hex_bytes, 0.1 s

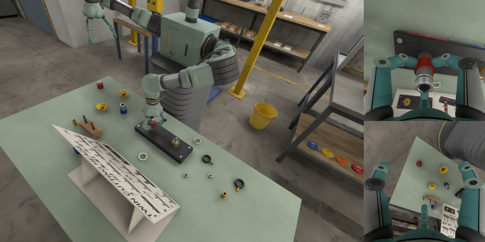R -390 375 941, 0 100 0, 80 0 -60, 142, tips 0 -82 147, 71 41 147, -71 41 147. L -64 624 572, 0 100 0, 100 0 7, 31, tips 0 23 132, 20 -11 132, -21 -11 133. Base. Camera 685, 10 71 70, 99 -13 0

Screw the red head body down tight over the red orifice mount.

8008008008008008000008008008008008008008008008008008008008008007E4CBD80083A81A8537DA82D7A67D382D800800800
